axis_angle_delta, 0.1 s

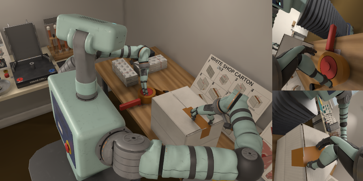R 473 -99 227, 19 17 -97, -58 81 3, 54, tips 13 6 105, 18 72 105, 3 72 105. L 473 353 91, 20 -8 -98, 54 84 4, 81, tips 13 15 101, 18 -93 102, 3 -93 104. Base. Camera -132 -599 997, 38 67 -64, 87 -49 0

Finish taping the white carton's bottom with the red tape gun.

right position: 0.0 0.1 -0.1; rotation: 0.83 0.56 -0.03 0.2; gripper: 5.5; thumb: 0.1 -0.1 0.0; index: 0.0 0.1 0.0; middle: 0.0 0.0 0.0
left position: -2.0 -0.6 0.2; rotation: -0.31 -0.79 0.53 15.7; thumb: 0.0 -0.4 0.2; index: 0.0 1.2 0.3; middle: 0.0 1.2 0.1
base: 0.0 0.0 0.0
